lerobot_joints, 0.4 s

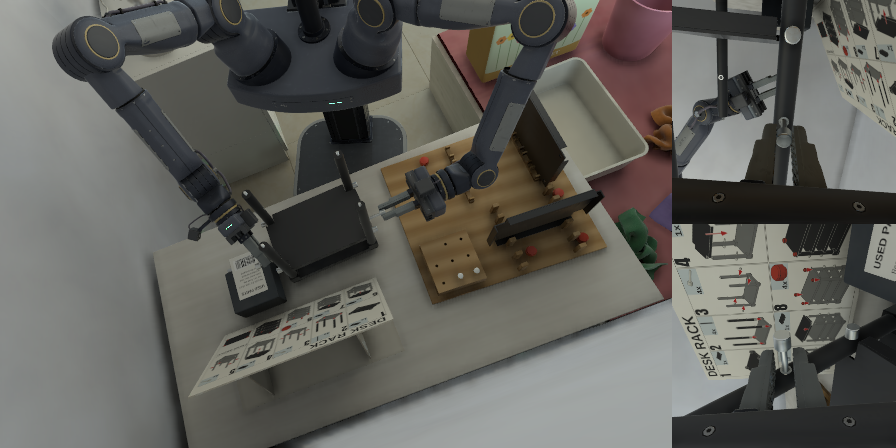R joints 9 51 6 103 122 26 105, 608 -73 194, 65 59 -49, -45 -22 -86, 15. L joints 57 61 30 98 52 58 -152, 495 196 191, 41 -91 -4, 91 41 0, 12. Torso joints 581. Base. Camera 853 252 1092, -34 -17 -93, -5 98 -17
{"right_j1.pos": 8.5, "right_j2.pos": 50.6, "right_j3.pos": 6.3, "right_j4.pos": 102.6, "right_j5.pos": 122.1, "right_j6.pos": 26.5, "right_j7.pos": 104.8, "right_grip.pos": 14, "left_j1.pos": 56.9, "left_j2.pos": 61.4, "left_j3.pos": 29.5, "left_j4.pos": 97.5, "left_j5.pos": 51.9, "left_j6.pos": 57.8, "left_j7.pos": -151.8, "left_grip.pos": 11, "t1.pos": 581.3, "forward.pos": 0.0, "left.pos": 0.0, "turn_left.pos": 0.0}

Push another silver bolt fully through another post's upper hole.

{"right_j1.pos": 10.0, "right_j2.pos": 50.8, "right_j3.pos": 7.1, "right_j4.pos": 101.7, "right_j5.pos": 119.3, "right_j6.pos": 25.9, "right_j7.pos": 106.6, "right_grip.pos": 21, "left_j1.pos": 57.0, "left_j2.pos": 61.4, "left_j3.pos": 29.5, "left_j4.pos": 97.5, "left_j5.pos": 51.9, "left_j6.pos": 57.8, "left_j7.pos": -151.9, "left_grip.pos": 0, "t1.pos": 581.4, "forward.pos": 0.0, "left.pos": 0.0, "turn_left.pos": 0.0}
